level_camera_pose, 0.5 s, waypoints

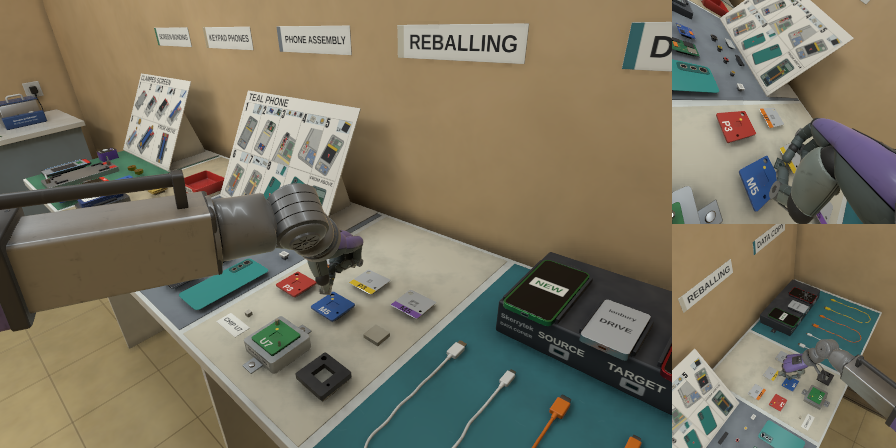R -40 437 600, 5 100 5, 29 -6 96, 0, tips 18 36 104, 19 58 104, 7 32 73, -8 29 66, -17 30 59. Base. Camera 491, -4 47 88, 100 8 0
R490609400505600505529494596000t500500500i500500500m500500500r500500500l500500500 B500500500

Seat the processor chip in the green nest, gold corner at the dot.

R479611390505599512462490592000t501504498i501495497r500500499l501500501
